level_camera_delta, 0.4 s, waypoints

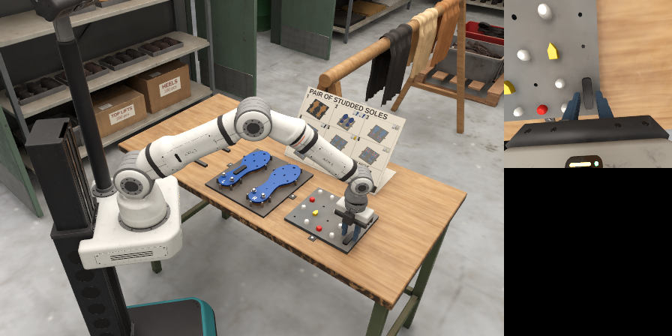R 320 1000 991, 1 100 0, 77 -1 -64, 29. Base. Camera 1022, 0 59 80, 100 0 0

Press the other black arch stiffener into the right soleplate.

R500509500500500500500 B500500500
